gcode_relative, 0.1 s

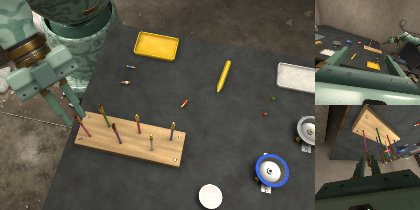R 611 -247 134, 72 0 -70, 1 100 1, 18. L 455 258 241, 67 -74 -10, -74 -67 6, 110. Camera 861 -238 627, -32 24 -92, 60 80 0

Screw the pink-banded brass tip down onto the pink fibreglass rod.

T1 G91 G1 X1.6 Y0.6 Z2.2 A-0.5 B9.0 C3.3 S18.0
T2 G91 G1 X-0.1 Y0.1 Z0.0
